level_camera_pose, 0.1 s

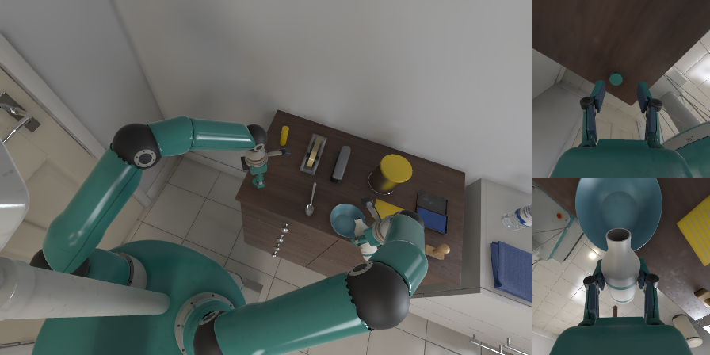R 351 824 208, -5 99 11, 92 0 40, 45. L 15 819 417, 8 100 1, 22 -1 -97, 52. Camera 891, 5 89 45, 100 -5 0
R588706302495599511592500540045 L504705354508600501522499403052

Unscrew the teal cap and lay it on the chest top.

R588706302495599511592500540036 L507693350521598502519498402058
